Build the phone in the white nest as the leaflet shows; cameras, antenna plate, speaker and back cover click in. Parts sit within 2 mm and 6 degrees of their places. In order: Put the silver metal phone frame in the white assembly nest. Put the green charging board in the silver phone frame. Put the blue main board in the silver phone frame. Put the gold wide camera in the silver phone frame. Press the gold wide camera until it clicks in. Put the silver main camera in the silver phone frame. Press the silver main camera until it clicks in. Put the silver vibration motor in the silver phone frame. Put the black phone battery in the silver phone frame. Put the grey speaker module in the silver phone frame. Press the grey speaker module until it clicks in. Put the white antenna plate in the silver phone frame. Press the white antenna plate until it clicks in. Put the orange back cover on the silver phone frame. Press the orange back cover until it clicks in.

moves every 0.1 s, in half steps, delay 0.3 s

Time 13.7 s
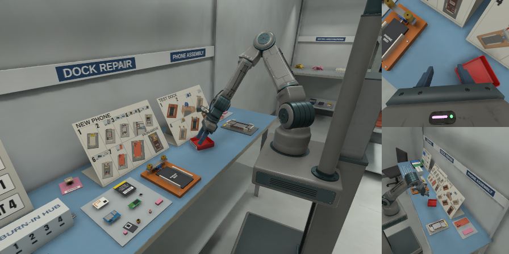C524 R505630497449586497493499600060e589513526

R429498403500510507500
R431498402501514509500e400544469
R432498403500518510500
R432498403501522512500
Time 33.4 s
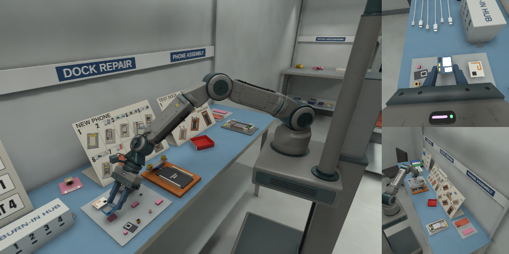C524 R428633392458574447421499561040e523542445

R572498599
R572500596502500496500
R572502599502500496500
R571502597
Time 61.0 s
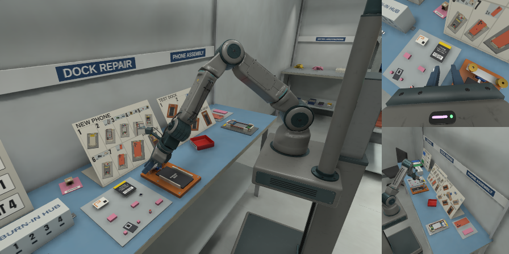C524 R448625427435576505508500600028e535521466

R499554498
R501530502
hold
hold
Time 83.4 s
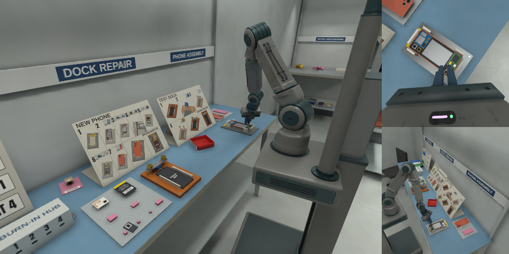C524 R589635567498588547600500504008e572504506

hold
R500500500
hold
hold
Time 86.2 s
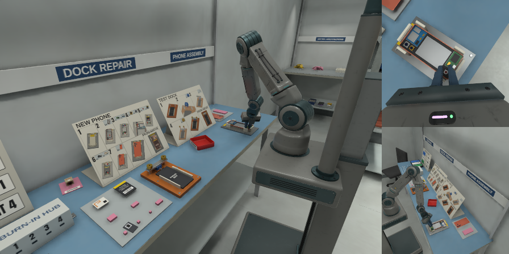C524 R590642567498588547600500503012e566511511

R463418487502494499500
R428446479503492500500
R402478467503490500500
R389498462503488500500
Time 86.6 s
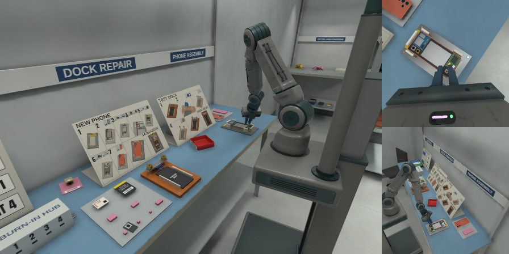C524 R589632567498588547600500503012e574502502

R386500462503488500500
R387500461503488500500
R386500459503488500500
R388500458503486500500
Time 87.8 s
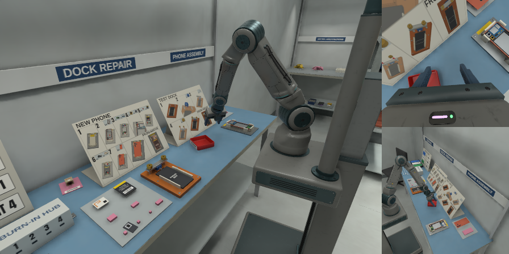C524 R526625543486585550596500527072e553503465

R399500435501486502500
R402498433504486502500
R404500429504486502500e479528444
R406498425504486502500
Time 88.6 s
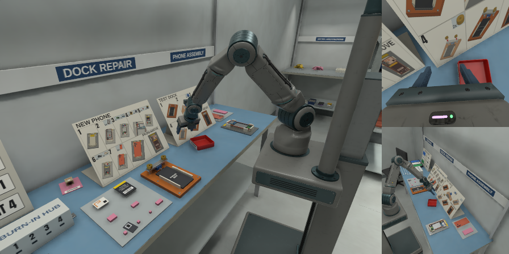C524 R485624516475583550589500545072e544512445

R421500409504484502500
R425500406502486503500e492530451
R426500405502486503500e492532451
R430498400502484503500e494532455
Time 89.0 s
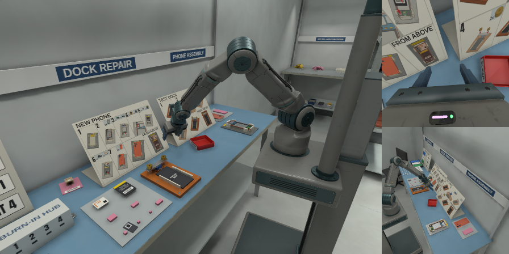C524 R468624499469582549584500554072e541517436

R435500401502484503500
R437500400502486503500
R439500396502486503500
R441500395502486503500
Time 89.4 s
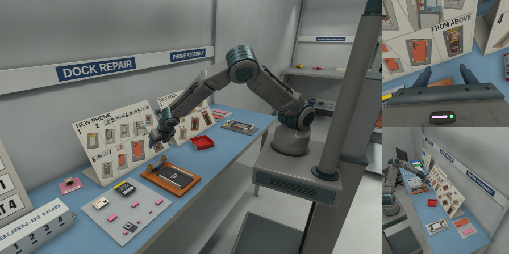C524 R453624480463580547578500562072e540523427

R442498394502484503500
R445498394502486503500
R447500390502486503500e493544466
R448506392502484503500e489550468
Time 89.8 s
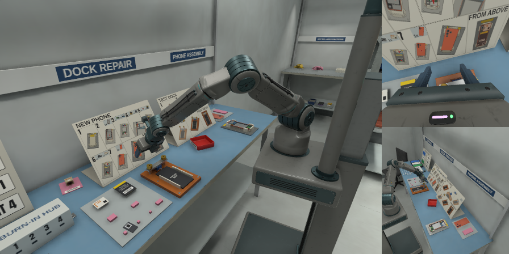C524 R441624459457579544572501570072e539530420

R451516399501484502500e486556473
R465546429501490502500e482562479
R481574460e481566484
R493578488e485556489
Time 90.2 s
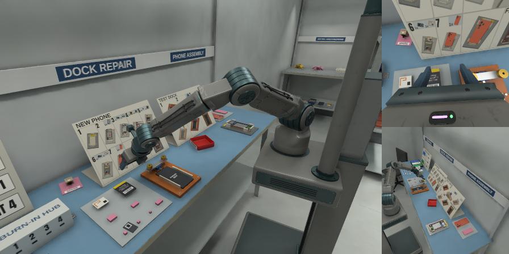C524 R430624437451577541564500577072e537538413

R499558498e490540493
R501528502e496520495
hold
hold
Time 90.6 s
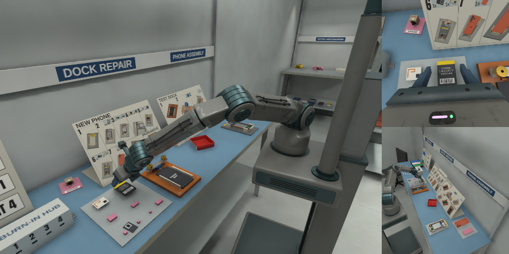C524 R426636426449577539561500579072e533551410

hold
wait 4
R500510500
R501518502
R501518502
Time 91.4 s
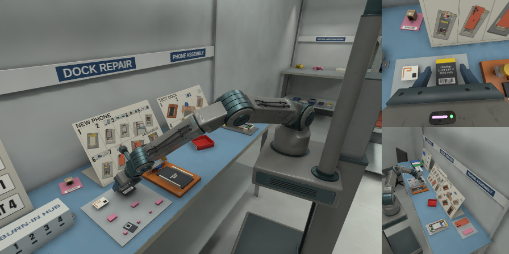C524 R426640426449576539561500579072e533554409

R500510500
R500506500
R500506500
hold
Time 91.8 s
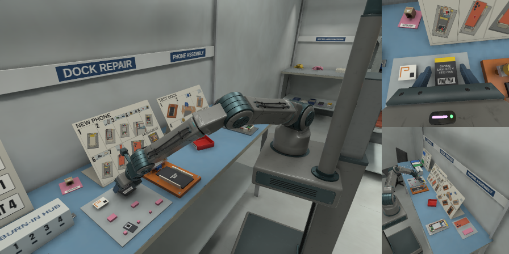C524 R426643427449576539561500579072e533555409

hold
R500498500500500500460
R500500500500500500460
R500500500500500500460
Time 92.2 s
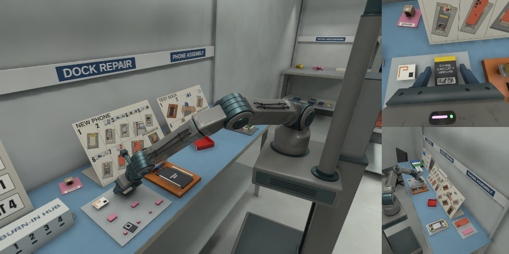C524 R426644427449576539561500579072e532556409

R500500500500500500490
R500500500500500500490
R500500500500500500490
hold
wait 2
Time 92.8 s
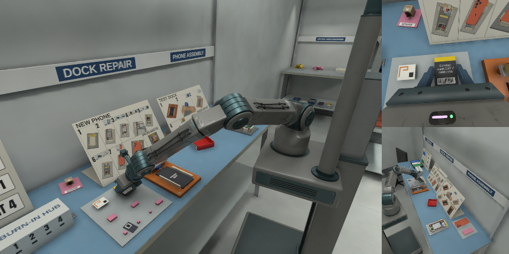C524 R426644426449576539561500579057e532556409

hold
R501468502
R501434502
R506400508
R514402522
R527430554
R545470586
R555496606e521442519
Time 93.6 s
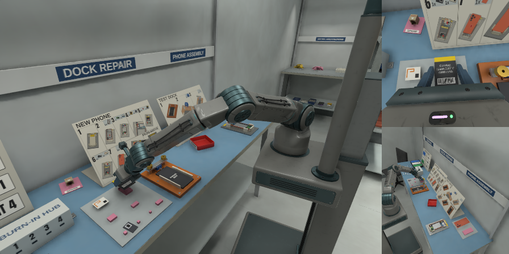C524 R426633427449576539561500579057e534548410

R558500606e518450521
R558498604e516454525
R559498605
R561498604
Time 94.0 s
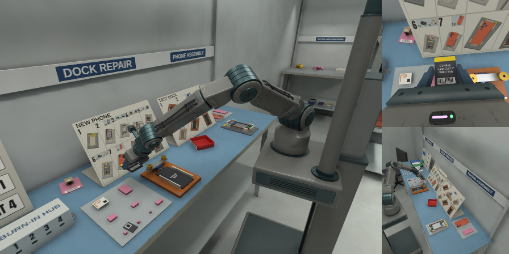C524 R434624442449576539561500579057e539534415

R563500603
R563500600
R565500599
R567498599
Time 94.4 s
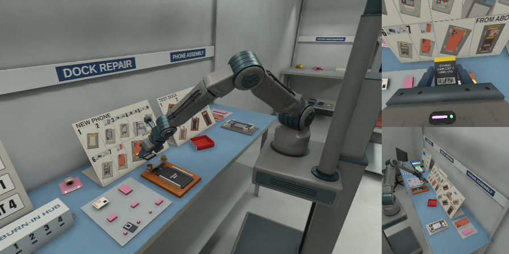C524 R445624463448576539561500579057e542525421

R569500598
R571500594
R573500593
R577498592
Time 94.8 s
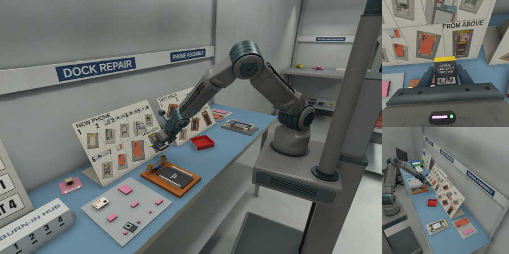C524 R458624483449576539561500579057e543518429

R579500591e505476558
R581500587e508476561
R582500586e508478561
R584500582e509482560
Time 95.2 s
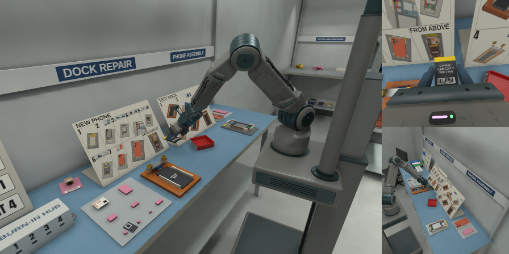C524 R473624502449576539561500579057e544513438

R586500581
R589500579
R591498575
R593498573
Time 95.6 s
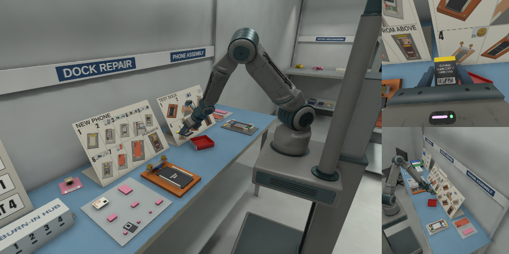C524 R489624520449576540561500579057e546509451

R595500572
R595500569
R598500567
R599500564
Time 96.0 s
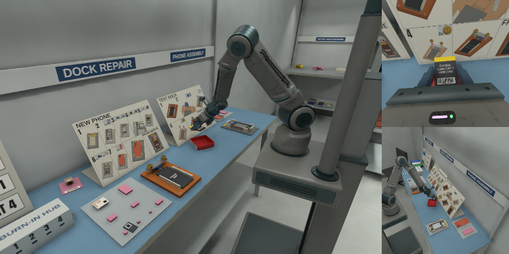C524 R507624535449576540561500579057e548507463

R600500563
R600500563
R602500562
R604500561
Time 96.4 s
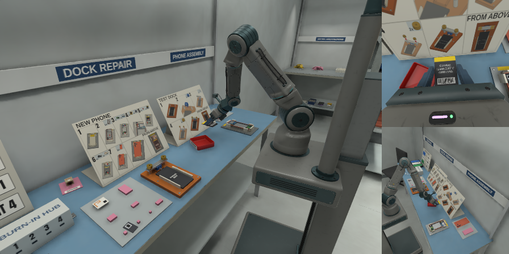C524 R527624549449576540561499579057e551507477

R602500559
R603500556
R603500556
R604500558
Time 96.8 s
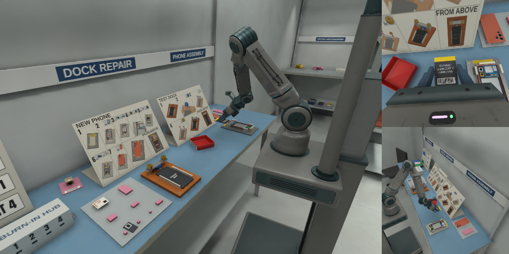C524 R547624561449576540561499579057e555508492

R600508553
R581534543
R554560527
R525566514
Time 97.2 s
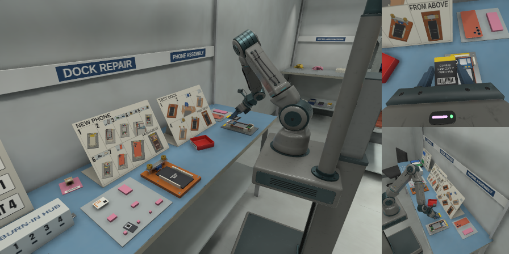C524 R568625573449576540561499579057e562512507

R509552506e488548538
R500528500
hold
hold
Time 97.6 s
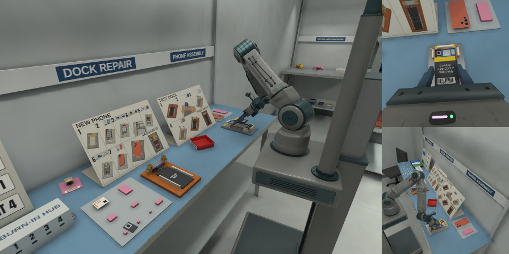C524 R581634580449576540561499579057e565522522

R502500499
hold
R500500500
hold
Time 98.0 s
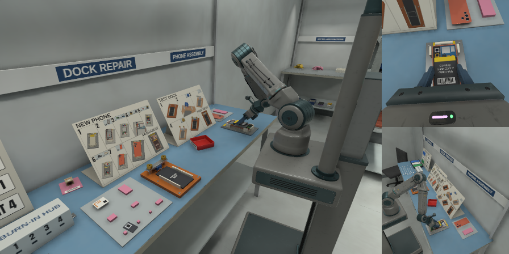C524 R581638580449576540561499579057e564526524

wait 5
R500508500
R500514500499500498500
R500516500
R500512500
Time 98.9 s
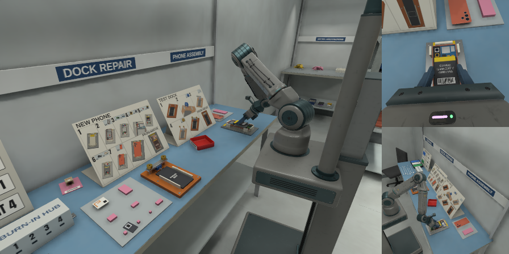C524 R581638580449576540561499579057e564526524

R500508500
hold
hold
hold
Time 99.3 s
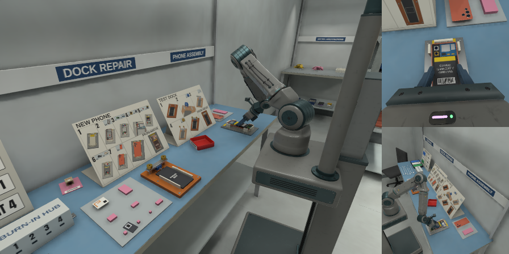C524 R581641580450577539561499579057e563528526

hold
hold
hold
R500500500500500500510
R500500500500500500506
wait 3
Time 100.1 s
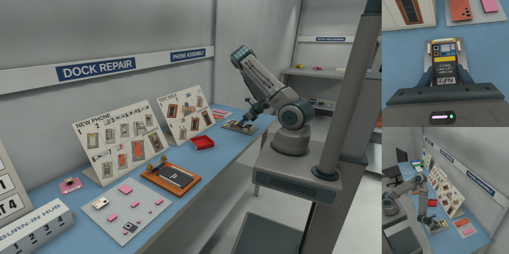C524 R580641580450577540561499579067e563528526

hold
R500468500
R496438495500498500500
R478434474500488497500
R456456450499476496500
R440480435498466494500
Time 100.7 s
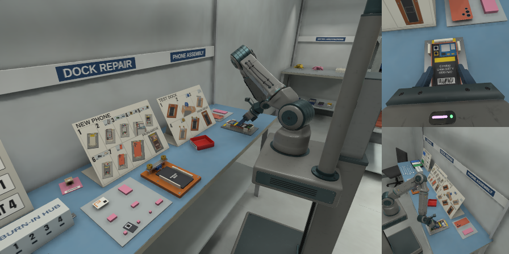C524 R580640580450577539561499579063e563527525

R434492427495460494500e476478453
R432500421495458494500
R430502420497458492500
R434502419497458492500
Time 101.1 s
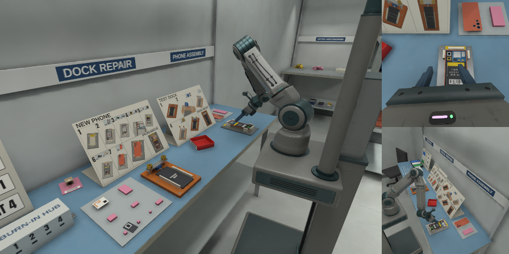C524 R573630572447578532549498587063e563516514

R434500419497460492500
R433500418498460494500e477484445
R429500413498460494497e476486440
R427500407498460494500e480484438
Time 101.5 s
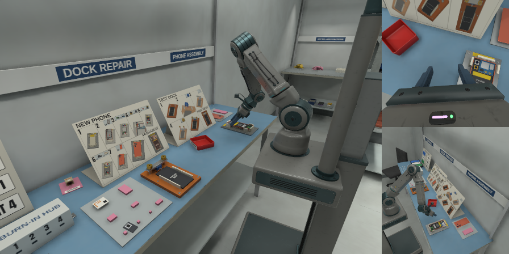C524 R560630556444582515522498597063e558513505

R426500405499458496500e486482436
R427500403501458494500e487484435
R427500403501460494500e489486434
R427498403499462496500e492486434
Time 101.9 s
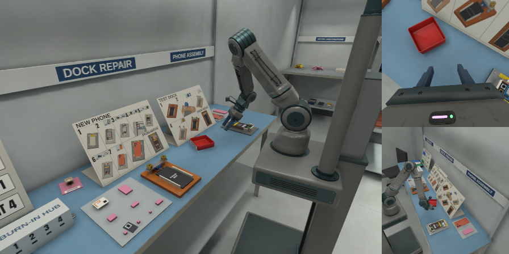C524 R546630538447585498495498600060e554509493

R429500403500462497500e494492440
R429500403499464498500e495492442
R429500403500468500500e494494445
R431500402500470500500e496496446
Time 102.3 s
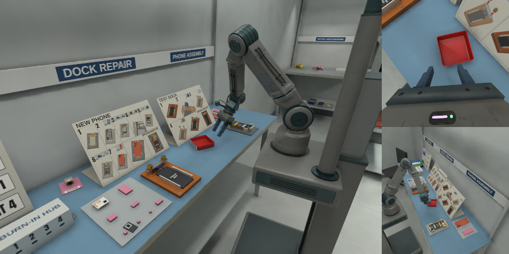C524 R531630518452586485467499594060e552506479

R431498402500470500500e497498448
R433498401498470501500e495502449
R433500401498472501500
R433500401497476502500
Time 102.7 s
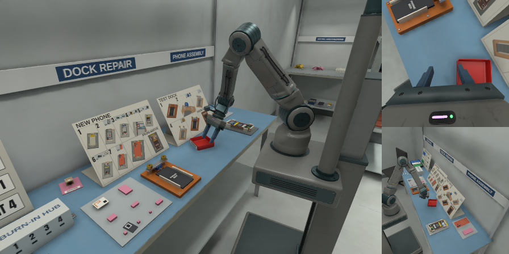C524 R516630499458587474446499584060e551505468

R433500398496480505500
R434498399495480506500
R436498398494480505500e487514458
R436498398494482505500e484518457
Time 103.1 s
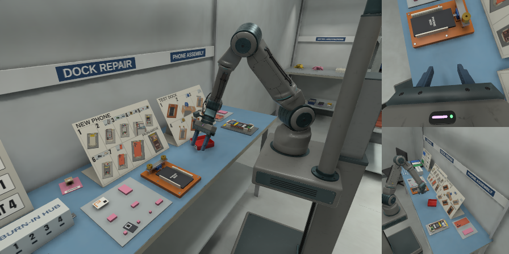C524 R503630478463586466431499572060e550505458

R436500395494484505500e485518459
R437498397493486508500e484520465
R438498397490488507500
R436498395490490507500
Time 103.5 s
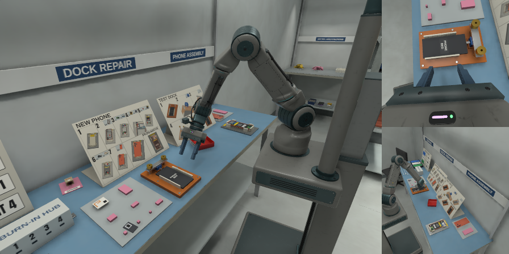C524 R490630457466584458422499562060e547508450

R437500397490492507500
R439498396490492507500
R439498396489492508500e480532465
R438498394489494508500
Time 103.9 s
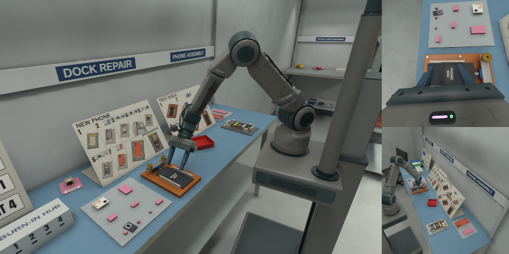C524 R477629436467580450416499555060e544512443

R438500394487496509500
R439498396486498508500
R439498396486498508500
R440498393486498508500
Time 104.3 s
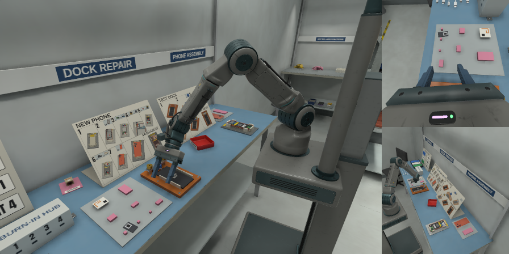C524 R465629415466574442413499550060e540518436

R443504398487498509500
R453528418489500508500e473562470
R465552441492500506500
R480562470
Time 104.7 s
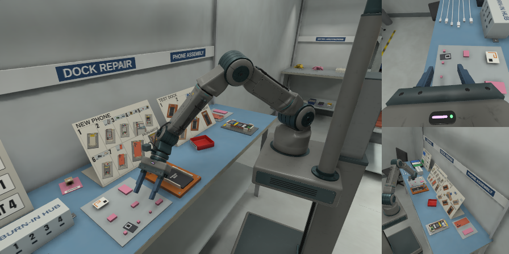C524 R452629393464567435412499548060e535527431

R491552491
R500530503498502501500
hold
hold
